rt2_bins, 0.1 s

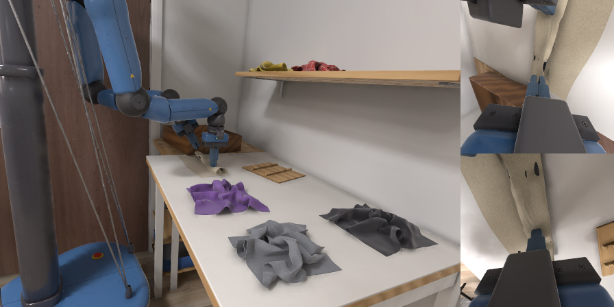R 477 -169 23, 0 0 -100, 99 -15 0, 0. L 464 -34 68, 51 -7 -85, -85 12 -52, 4. Base. Camera -46 -1047 336, 55 80 -25, 83 -54 8

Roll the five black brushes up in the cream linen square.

0 128 128 128 128 128 128 255 131 125 127 130 141 128 252 128 128 128
